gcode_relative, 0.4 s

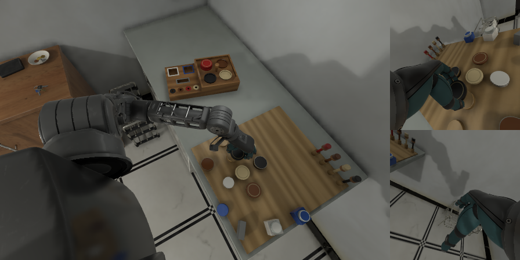R 367 -464 928, 0 0 -100, 100 0 0, 96, tips 15 -12 123, 21 106 124, 4 106 125, -13 107 122. L 414 217 830, 0 -1 -100, -84 55 0, 51, tips 15 -12 125, 24 -78 125, 6 -79 125, -10 -40 59. Base. Head 72 64. Camera 179 59 1501, 14 42 -90, 95 -31 0

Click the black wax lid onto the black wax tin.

T2 G91 G1 X75.8 Y-38.1 Z6.4 A-0.1 B-0.2 C9.7 S36.4
T2 M100 (ring) 0.0 -0.6 -1.6
